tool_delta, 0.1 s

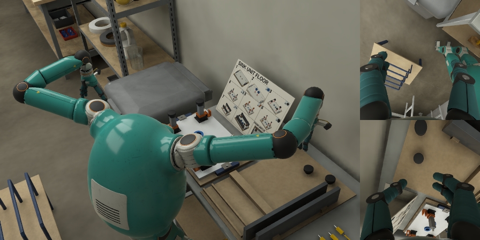R 419 1117 1145, 0 100 0, -54 0 -84, 53, tips 0 -36 145, 12 35 147, -12 34 147. L -526 1083 1515, 0 100 0, 84 0 -54, 126, tips 0 75 145, 12 -74 147, -12 -74 147. Base. Camera 2158, -6 64 77, 100 9 0

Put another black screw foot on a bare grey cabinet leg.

R525497549500501498501t500499500i500500500m500500500 L500500500 B500500500
